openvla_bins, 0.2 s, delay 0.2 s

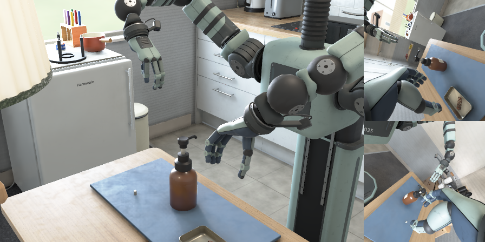R -77 -102 1063, 0 92 39, 53 33 -78, 44, tips 12 11 104, 20 67 105, 5 67 106, -8 34 55. L 95 90 834, -22 95 23, 61 32 -72, 60, tips 13 -3 105, 17 -75 105, 3 -75 106, -11 -75 102. Base. Camera 1417, 0 -91 -40

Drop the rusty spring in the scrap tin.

done
